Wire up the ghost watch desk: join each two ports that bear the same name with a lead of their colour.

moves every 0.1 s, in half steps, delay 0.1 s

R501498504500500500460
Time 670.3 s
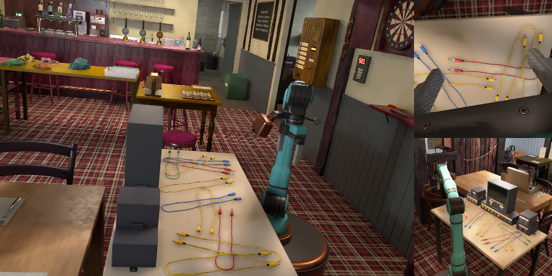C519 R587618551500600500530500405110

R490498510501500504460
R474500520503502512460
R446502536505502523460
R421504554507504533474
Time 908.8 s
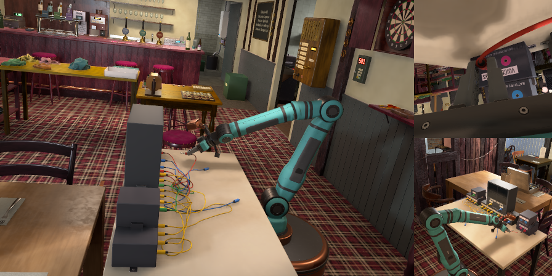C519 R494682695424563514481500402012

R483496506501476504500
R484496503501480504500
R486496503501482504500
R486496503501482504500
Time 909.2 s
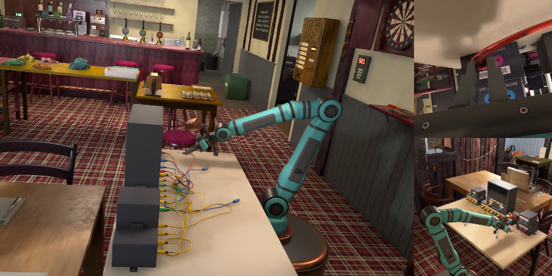C519 R491682695422562505494500400012

R480496502500480502500
R467498501501478504500
R457498501499476504500
R451496500499474504500
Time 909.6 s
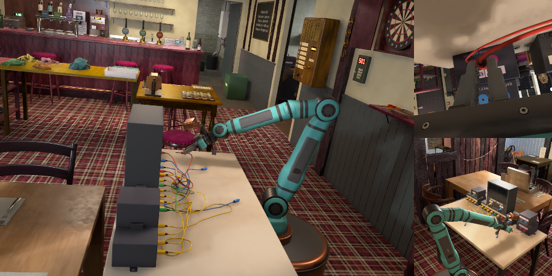C519 R487682696421561497504500400012

R434502498499478504500
R410514491499484506500
R401528488
R416540489
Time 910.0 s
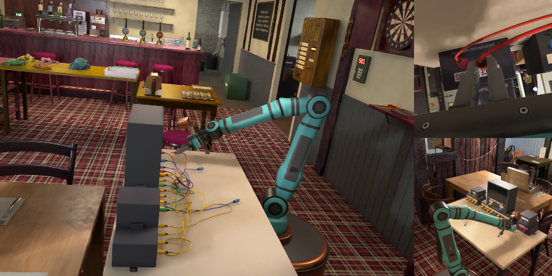C519 R477683695420559488514500401012

R445538493
R473524498
R489512498500498502500
hold
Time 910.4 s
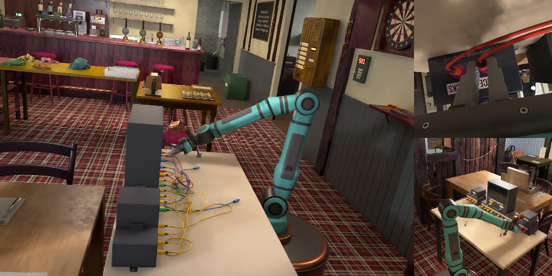C519 R468688694420558488515500401012

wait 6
R502496500
hold
hold
hold
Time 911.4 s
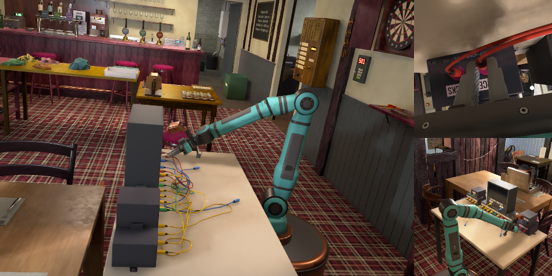C519 R467689694420558487516500401012

R497496497
R491498496500502500500
R487498497
R483498497
R481496498
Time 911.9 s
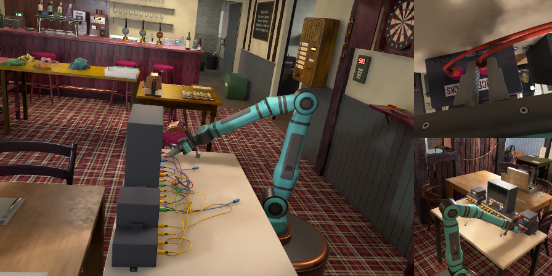C519 R467689694420558487516500401012

R479496498498500502500
R483498497
hold
hold
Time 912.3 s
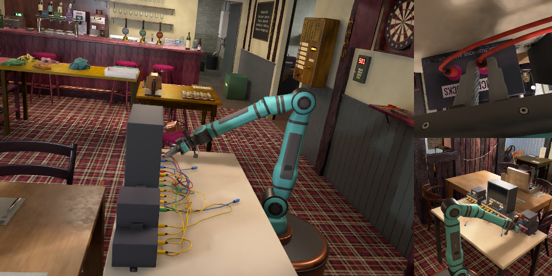C519 R463689693419558487515500401012

hold
hold
R494496499
R485496497500498502500
R479496496
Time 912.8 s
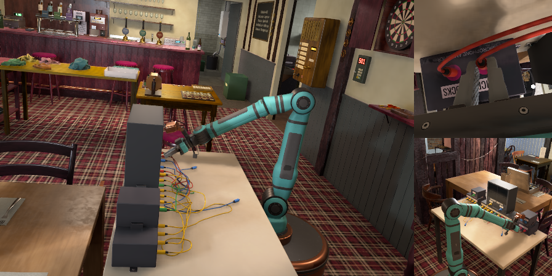C519 R463689693419557487515500401012

R477496497
R477496497499498504500
R474496495499498506500
R477496497
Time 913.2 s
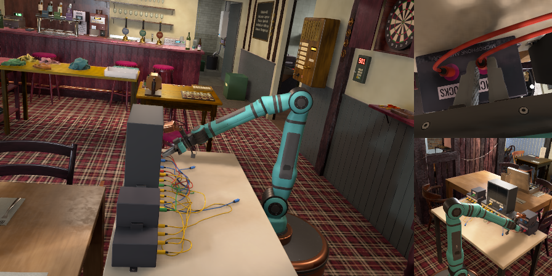C519 R460689693419557487516500401012

R483496496
hold
hold
hold
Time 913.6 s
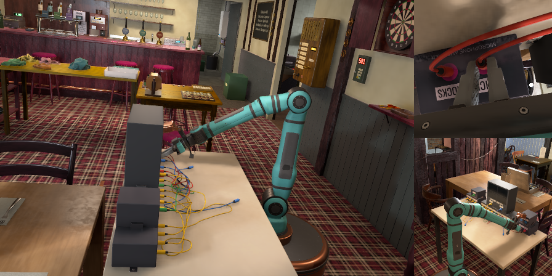C519 R458689693418556487516500401012

hold
R498496498
R506496501500500500500
R508496500
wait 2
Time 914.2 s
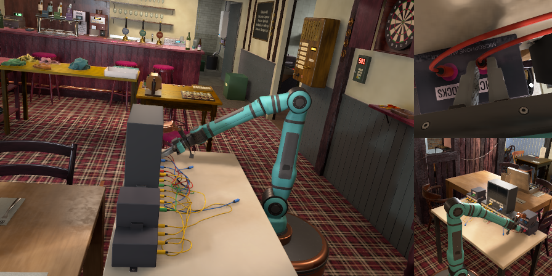C519 R458689693418556487516500401012

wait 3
R506496499500500500519
R504496499
hold
R504494501
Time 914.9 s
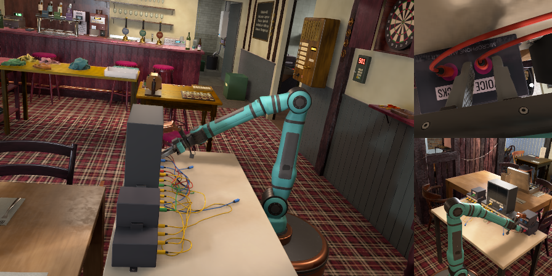C519 R458689693418556487516500401031

R519484502
R542468505
R578458510
R605456512500502498500
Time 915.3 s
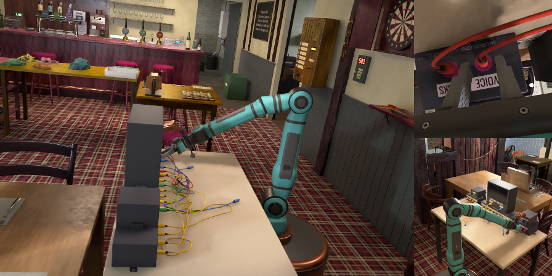C519 R460687693418556487516500401031

R596466508501506496500
R570474503500510492500
R541484499502512489500
R524486499502514489500
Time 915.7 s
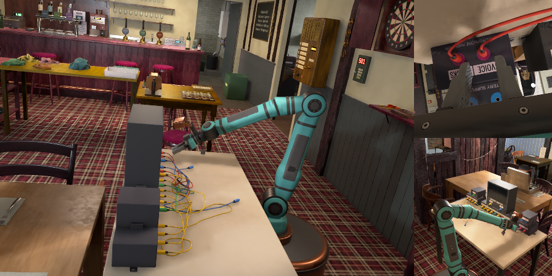C519 R474682694419558488514500401031

R520486500502514489500
R520484500502516489500
R516486499500518490500
R513490495500522490500
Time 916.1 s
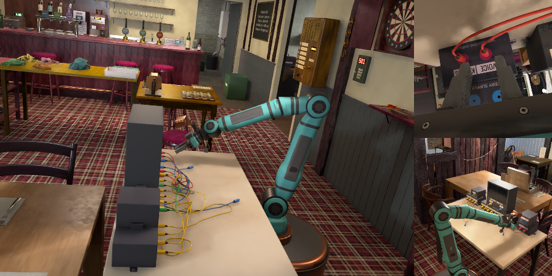C519 R477680694421562494508500400031

R509492496500526492500
R509492494500528492500
R509492494501532494500
R509494492499534494500
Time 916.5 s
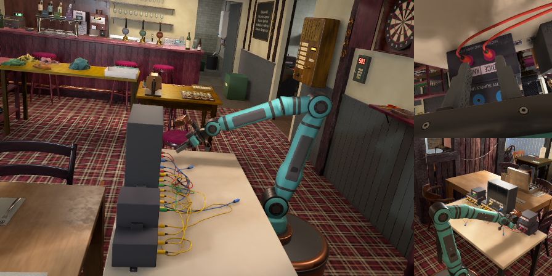C519 R479679693425566503495500400031

R510496492499540496500
R512498489499546496500
R514500489499550496500
R514500489499554496500
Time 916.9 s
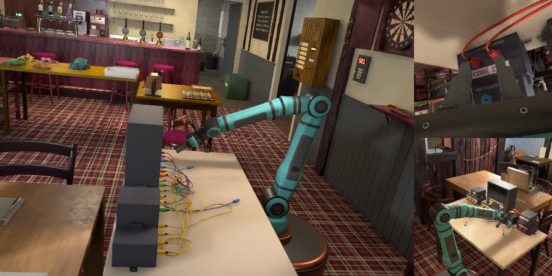C519 R480679692429569517477500403031

R516500486499556496500
R516500486500558498500
R517500484500558498500
R517502486497558497500
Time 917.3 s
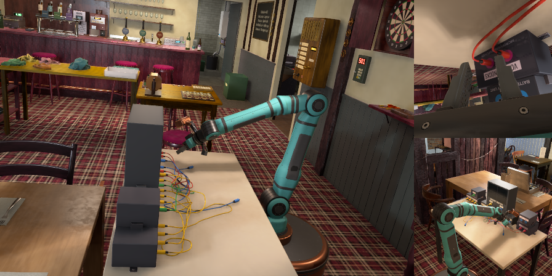C519 R482679690438570535451500413031

R517502486497556497500
R517502486497556497500
R519502484497556497500
R519502484497556497500
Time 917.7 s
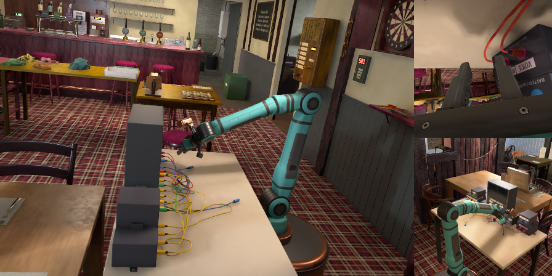C519 R485680688452572550428500431031

R519502484495556497500
R519502484495556497500
R519504484495556497500
R519502484495556497500
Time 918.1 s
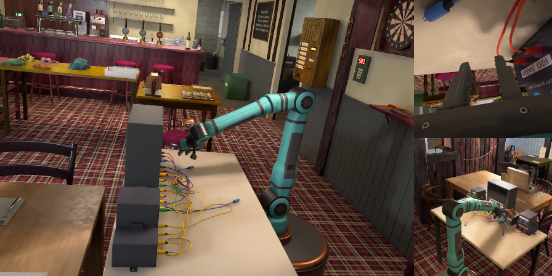C519 R487680685467573559413499452031

R519504484495556497500
R519502484496556499500
R521504483496556499500
R521502481496556499500
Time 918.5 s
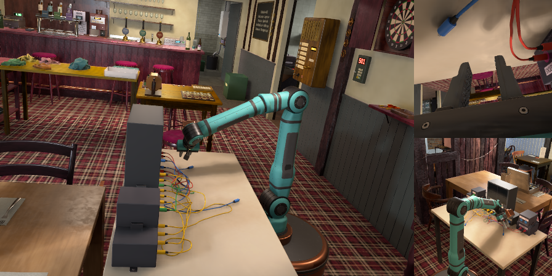C519 R490681683488575565402500482031

R521502481496556499500
R519502482496556499500
R519502482496556499500
R519502482496556499500
